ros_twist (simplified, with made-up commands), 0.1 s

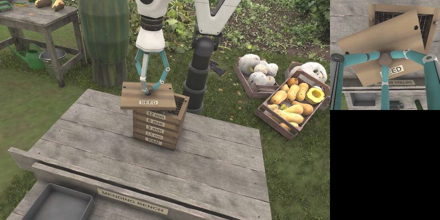R 479 -250 1054, 1 0 -100, 67 74 1, 22, tips 0 -17 198, 16 9 198, -14 9 198. Camera 1041 -203 1460, -75 3 -66, -5 99 10

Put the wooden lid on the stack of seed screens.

twist: {linear: {x: -0.062, y: 0.116, z: -0.038}, angular: {x: -0.01, y: -0.03, z: -0.92}}
gripper: {position: 0.008}
thumb: {thumb_x: 0.000, thumb_y: 0.000, thumb_z: 0.000}
index: {index_x: 0.000, index_y: 0.000, index_z: 0.000}
middle: {middle_x: 0.000, middle_y: 0.000, middle_z: 0.000}
